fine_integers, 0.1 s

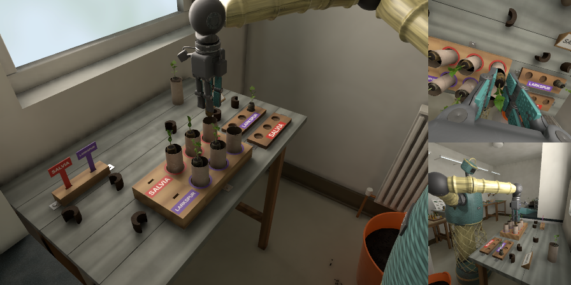R 726 -126 1017, -1 0 -100, 3 -100 0, 22. Camera 258 434 1451, 49 -61 -62, -78 -62 0
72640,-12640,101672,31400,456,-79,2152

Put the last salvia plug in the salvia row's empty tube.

72832,-12125,100963,31358,757,49,1984
